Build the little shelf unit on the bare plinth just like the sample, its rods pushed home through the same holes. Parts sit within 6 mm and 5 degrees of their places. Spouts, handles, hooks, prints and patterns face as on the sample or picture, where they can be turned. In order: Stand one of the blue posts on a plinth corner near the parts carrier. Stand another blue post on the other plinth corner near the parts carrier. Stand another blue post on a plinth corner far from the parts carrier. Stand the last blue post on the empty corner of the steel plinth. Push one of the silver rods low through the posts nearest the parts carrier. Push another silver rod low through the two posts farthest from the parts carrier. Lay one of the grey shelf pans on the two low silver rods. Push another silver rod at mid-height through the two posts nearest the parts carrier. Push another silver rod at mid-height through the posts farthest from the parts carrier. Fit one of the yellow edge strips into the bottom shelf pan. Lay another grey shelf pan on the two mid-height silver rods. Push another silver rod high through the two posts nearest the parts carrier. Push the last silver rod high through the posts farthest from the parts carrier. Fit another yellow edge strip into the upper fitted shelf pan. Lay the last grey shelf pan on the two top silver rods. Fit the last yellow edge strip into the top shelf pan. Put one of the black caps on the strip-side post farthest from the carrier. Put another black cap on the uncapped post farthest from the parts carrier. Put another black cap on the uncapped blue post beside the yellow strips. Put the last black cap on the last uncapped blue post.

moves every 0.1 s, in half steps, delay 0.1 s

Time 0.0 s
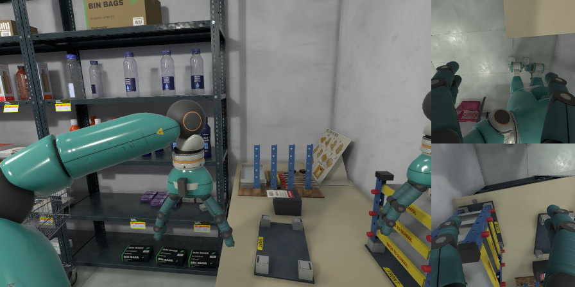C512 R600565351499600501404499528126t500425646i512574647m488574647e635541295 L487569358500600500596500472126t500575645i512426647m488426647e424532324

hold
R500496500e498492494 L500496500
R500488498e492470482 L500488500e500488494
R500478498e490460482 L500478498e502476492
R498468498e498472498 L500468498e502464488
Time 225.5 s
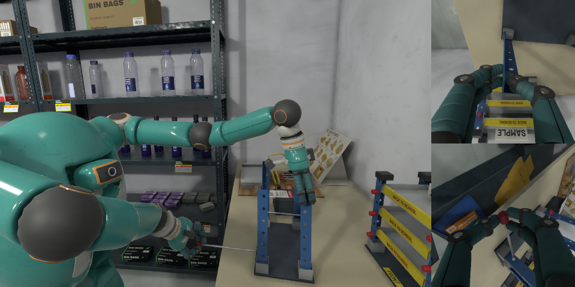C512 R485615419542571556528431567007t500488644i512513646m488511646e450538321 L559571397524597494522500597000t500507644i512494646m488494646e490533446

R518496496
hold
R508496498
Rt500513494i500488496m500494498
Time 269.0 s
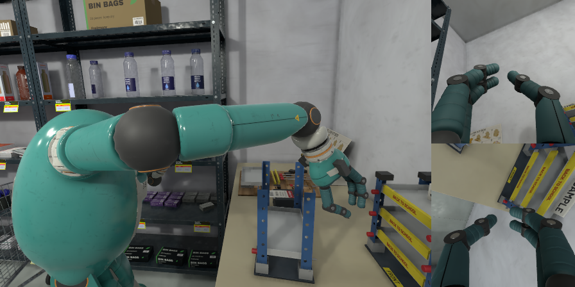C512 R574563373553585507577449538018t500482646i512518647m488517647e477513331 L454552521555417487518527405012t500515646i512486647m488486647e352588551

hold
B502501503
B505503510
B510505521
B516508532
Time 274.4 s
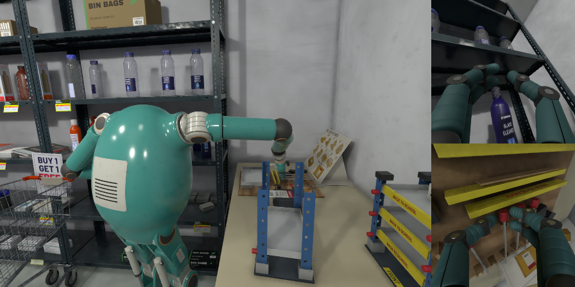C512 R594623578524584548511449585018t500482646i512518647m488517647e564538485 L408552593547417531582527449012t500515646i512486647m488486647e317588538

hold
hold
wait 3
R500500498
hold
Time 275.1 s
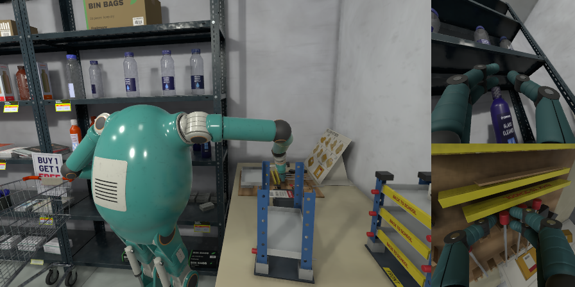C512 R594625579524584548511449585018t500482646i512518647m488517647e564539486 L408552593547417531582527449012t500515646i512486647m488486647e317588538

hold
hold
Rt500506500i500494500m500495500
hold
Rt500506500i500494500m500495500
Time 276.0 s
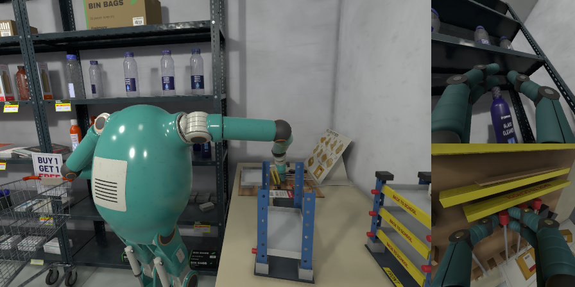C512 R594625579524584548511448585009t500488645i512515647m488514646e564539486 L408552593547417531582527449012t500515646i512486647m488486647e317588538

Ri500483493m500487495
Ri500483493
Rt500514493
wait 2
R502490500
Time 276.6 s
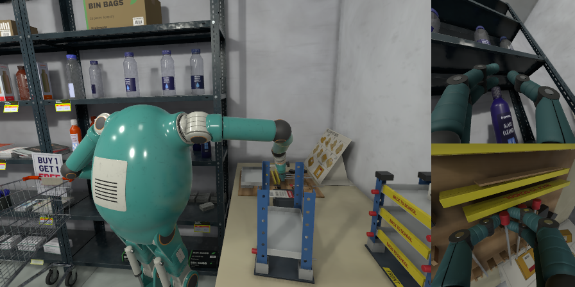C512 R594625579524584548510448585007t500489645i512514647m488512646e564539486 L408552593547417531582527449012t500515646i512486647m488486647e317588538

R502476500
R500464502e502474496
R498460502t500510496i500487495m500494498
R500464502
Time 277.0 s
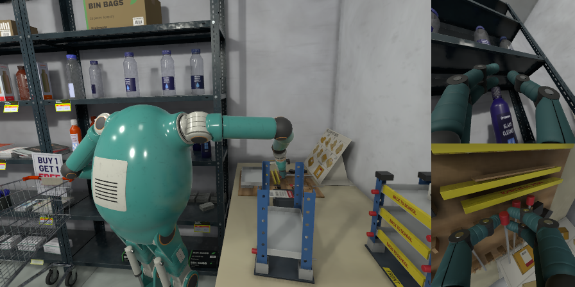C512 R594618578524584548511449585007t500489645i512514647m488512646e565535485 L408552593547417531582527449012t500515646i512486647m488486647e317588538

R500474500
R500486500
hold
hold
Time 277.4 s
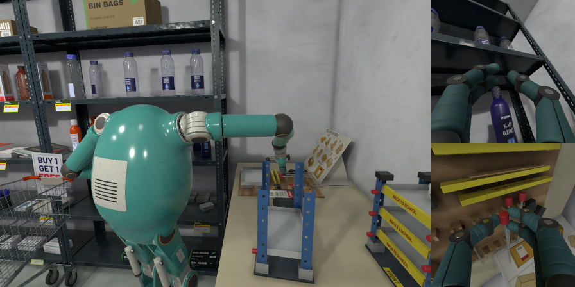C512 R594615579524584548511449585007t500488645i512514647m488512646e565533484 L408552593547417531582527449012t500515646i512486647m488486647e317588538

hold
R488490502500498500500
R472476503500496500500
R456456505500494500500
R442444505500490500500
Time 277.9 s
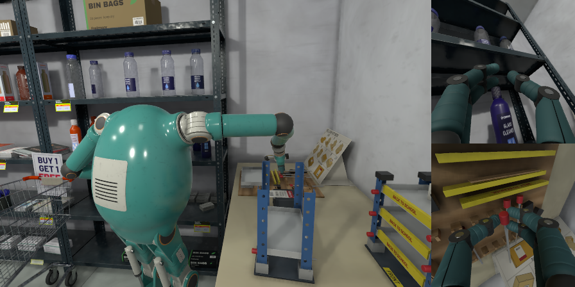C512 R590611579523584548509449585007t500488645i512514647m488512646e565530482 L408552593547417531582527449012t500515646i512486647m488486647e317588538

R432434508502490500500
R428432508502490502500
R428432508500488502500
R428430510500488500500
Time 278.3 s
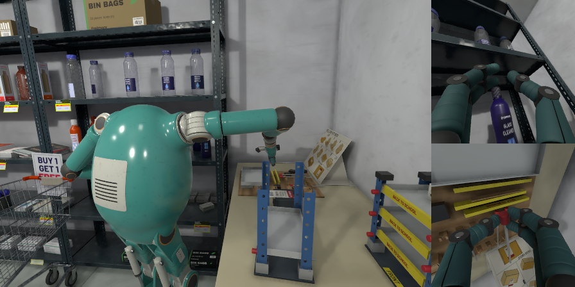C512 R576597580519584551502448585007t500488645i512514647m488512646e565523478 L408552593547417531582527449012t500515646i512486647m488486647e317588538

R426430510502488500500e496466496
R428430508502488500500
R428430508502490502500
R428432508500490502500
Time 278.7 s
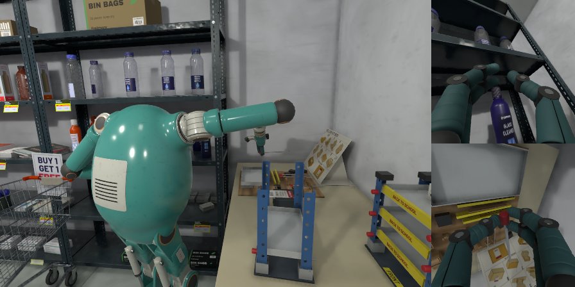C512 R562583582515583553495447584007t500488645i512514647m488512646e564518478 L408552593547417531582527449012t500515646i512486647m488486647e317588538

R428432510500488500500
R428432510502488500500
R428432508502488500500
R428430508500488500500
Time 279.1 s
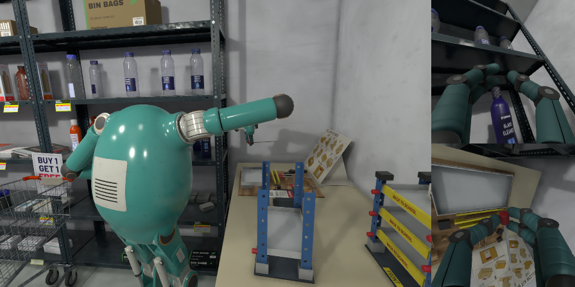C512 R544566583510583556488446583007t500488645i512514647m488512646e563512480 L408552593547417531582527449012t500515646i512486647m488486647e317588538

R432434508500490502500
R440442508500492502500e493474522
R454456507502492500500e492476518
R468470505
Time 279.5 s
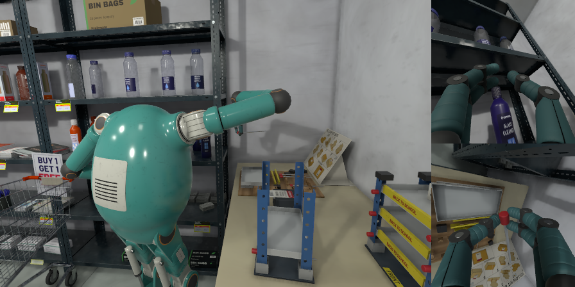C512 R530552585506582556482445582007t500488645i512514647m488512646e561507485 L408552593547417531582527449012t500515646i512486647m488486647e317588538

R486486500500498500500
R496494500
hold
hold
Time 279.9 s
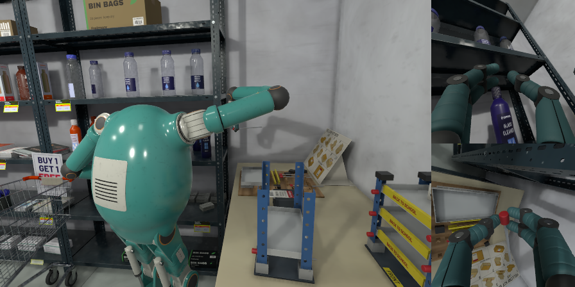C512 R527550585505582557481445581007t500488645i512514647m488512646e561506486 L408552593547417531582527449012t500515646i512486647m488486647e317588538

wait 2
B498500495
B496499486
B493498476
R500498498 B489497468
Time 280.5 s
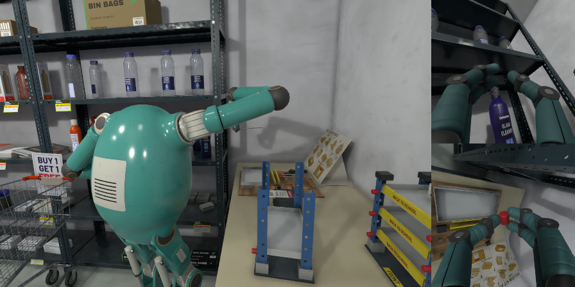C512 R528550583506582557482445582007t500488645i512514647m488512646e561506483 L409552593547417530581527448012t500515646i512486647m488486647e317588539

B486496459
B484496450
B482496442
B480496436
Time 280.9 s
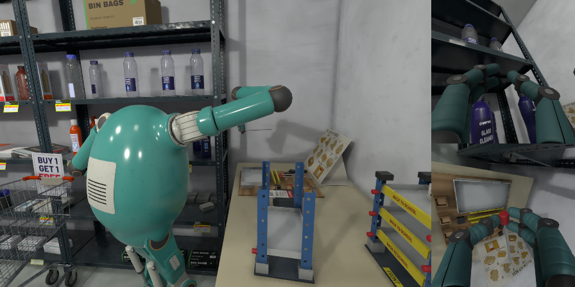C512 R537550561514582555494445583007t500488645i512514647m488512646e554506454 L421552587551417523573527437012t500515646i512486647m488486647e323588550

B478495431
B476495427
B475495423
B474495420
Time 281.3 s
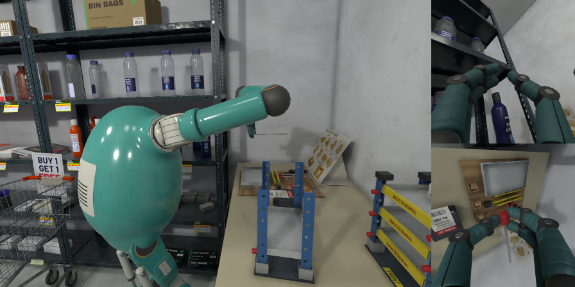C512 R545550527525582551512445583007t500488645i512514647m488512646e537506417 L437552578555417512557527423012t500515646i512486647m488486647e333588562

B474495420
B474495419
B475495421
B475495422
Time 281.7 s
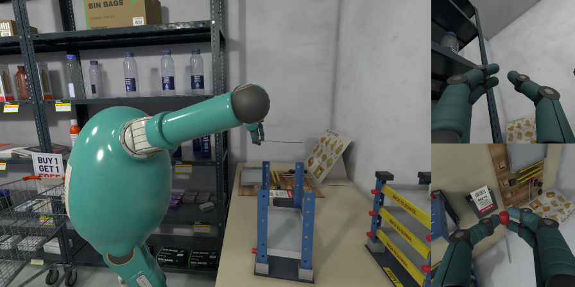C512 R544550487537582544531445577007t500488645i512514647m488512646e510506383 L451552562556417498537527411012t500515646i512486647m488486647e348588572

B476495427
B478495432
B480496438
B482496444
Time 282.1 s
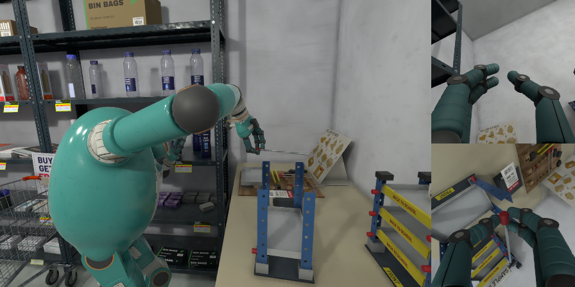C512 R535550452546582535547445569007t500488645i512514647m488512646e481506359 L461552546554417486517527405012t500515646i512486647m488486647e361588578

B485496451
B487497459
B490498469
Rm500495498 B493498478
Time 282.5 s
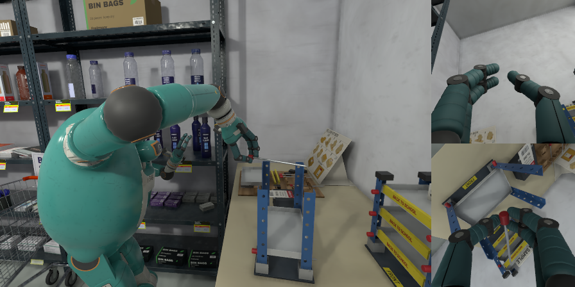C512 R525550431550582528557445561007t500488645i512514647m488512646e461506347 L465552535552417479503527404012t500515646i512486647m488486647e370588580

B496499487
hold
hold
hold
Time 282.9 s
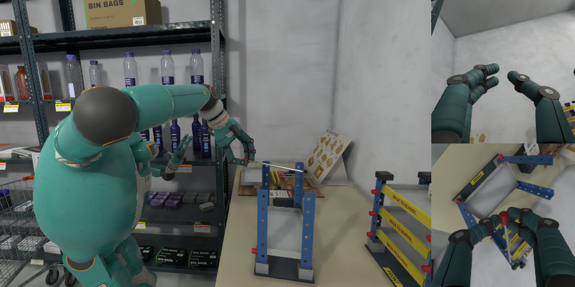C512 R523550427551582526559445559007t500488645i512514647m488512646e457506346 L466552532551417477500527404012t500515646i512486647m488486647e372588580

hold
hold
R490500516500498500500 Lt500502500i500498500m500498500
R481500536500496500500
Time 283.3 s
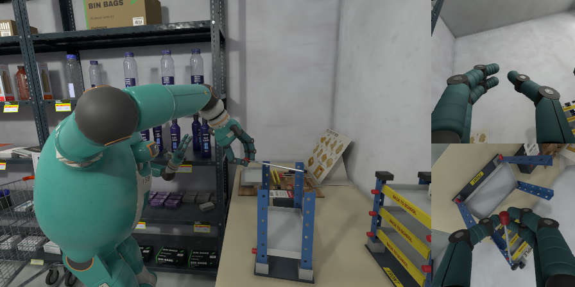C512 R523550427551582526559445559007t500488645i512514647m488512646e457506346 L466552532551417477500527404012t500515646i512486647m488486647e372588580

R470500561500492500500
R460500579502490498500
R454500591502490498500
R452500593500488500500e549488557
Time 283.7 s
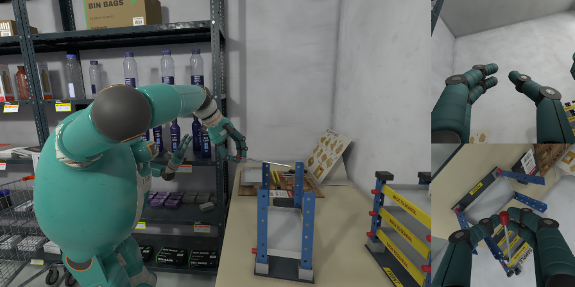C512 R515550441550581530554444562007t500488645i512514647m488512646e465506353 L466552532551417477500527404016t500517646i512484647m488484647e372588580

R452498597500488500500e550486565
R452500595502488500500e546486569
R450498597502488498500e544488575
R452504595502488500500e544494581
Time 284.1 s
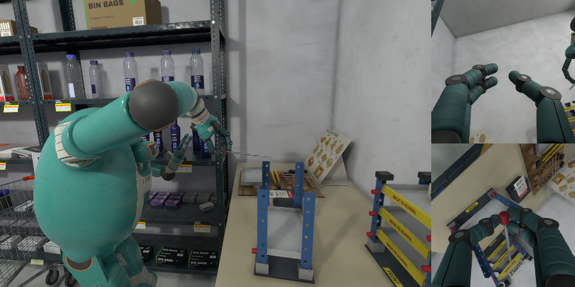C512 R504550462547581534549443567007t500488645i512514647m488512646e476503369 L466552532551417477500527404016t500517646i512484647m488484647e372588580

R452508593502486498500e540496583
R454528585502486498500e536506579
R462554563502484498500
R471580539502484498500 L502498498
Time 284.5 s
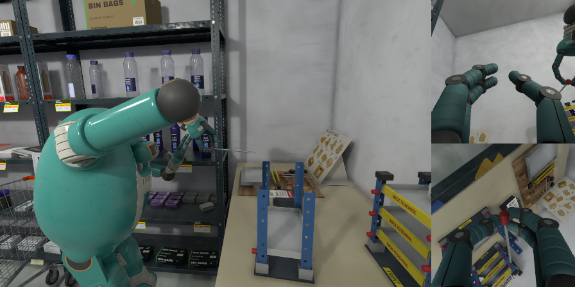C512 R494554482545580540541442571007t500488645i512514647m488512646e483504385 L466552532551417477500527404016t500517646i512484647m488484647e372588580

R482602510502486498500 L514496492500500504500
R490606492502486496500 L532490483502502510500
R494608486500486496500 L553482471504502516500
R494608486500486498500e502574482 L573474460505502522500
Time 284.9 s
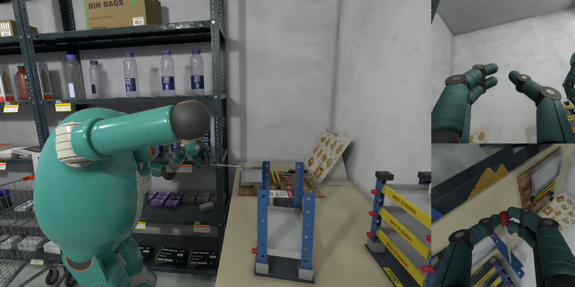C512 R490575483542579545532441574007t500488645i512514647m488512646e487521385 L471551530555420476498528404016t500517646i512484647m488484647e376590580

R494602486500488498500e498568482 L593472454505504530500
R498590486502490498500t500512494i500486494e493564480 L603472447505504534500
R508558490500492498500t500511495m500495499 L593478450505502532500
R520524490 L579484454505502528500
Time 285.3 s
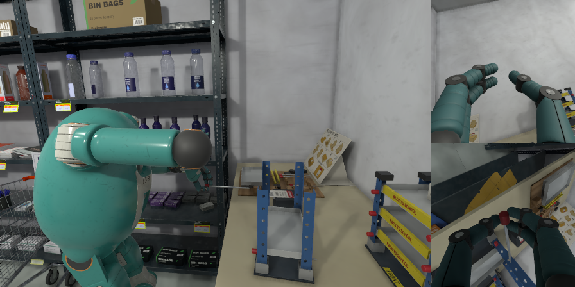C512 R489596481539578549525440576007t500489645i512514647m488512646e486533381 L492545520570434472490529405016t500517646i512484647m488484647e389601569

R522508493i500487495 L573484458503504526500
R512504496 L571486458503504526500
L571488458505502528500e566542330
L573492458505502528500e576514352
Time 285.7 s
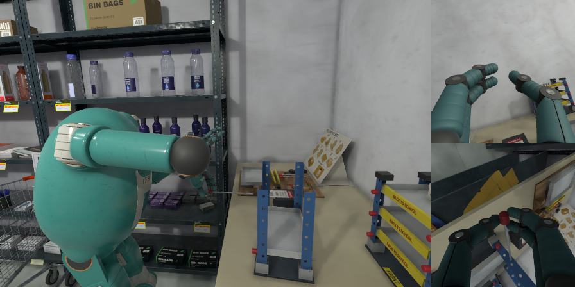C512 R492598480539578549523440577007t500489645i512514647m488512647e485533380 L508542511580449469483529406016t500517646i512484647m488484647e402613538

L587496454503502536500e596492356
L603498441505502542500e615472365
L610500433505500548500e624454403
L610504433505498552500e625444447
